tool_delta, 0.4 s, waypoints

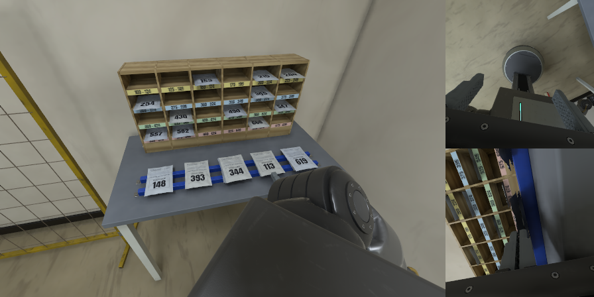R 227 602 553, -20 0 98, 0 100 0, 2. L -274 112 -47, 0 100 0, 55 0 83, 110. Base. Head -57 39. Camera 1401, 0 63 78, 100 0 0

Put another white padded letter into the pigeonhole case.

R491430499500500500498 L500500500 B500500500
